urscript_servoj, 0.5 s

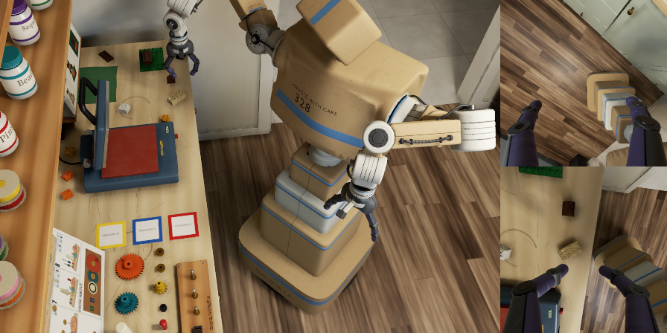R joints 32 129 -38 129 -66 24 -32, 166 -534 123, 0 0 -100, -81 59 0, 47, tips 0 -32 146, 0 32 147. L joints 151 32 -129 111 -71 44 -111, 349 279 228, 0 0 -100, 0 -100 0, 126, tips 0 75 146, 0 -74 147. Torso joints 435. Base. Camera 1038 500 1356, -46 -38 -80, -65 76 1
servoj([0.5555, 2.2462, -0.6623, 2.2478, -1.1589, 0.4173, -0.5613]) # right
rq_move(160) # right
set_thumb([0.000, -0.032, 0.146]) # right
set_index([0.000, 0.032, 0.147]) # right
servoj([2.6396, 0.5573, -2.2515, 1.9332, -1.2444, 0.7611, -1.9387]) # left
rq_move(0) # left
set_thumb([0.000, 0.075, 0.146]) # left
set_index([0.000, -0.074, 0.147]) # left
set_torso([0.435])
set_base([0.000, 0.000, 0.0000])

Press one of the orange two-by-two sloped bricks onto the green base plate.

servoj([0.5599, 2.2498, -0.6653, 2.2519, -1.1584, 0.4176, -0.5615]) # right
rq_move(159) # right
servoj([2.6430, 0.5613, -2.2502, 1.9392, -1.2451, 0.7613, -1.9366]) # left
set_base([0.086, 0.038, 0.2422])
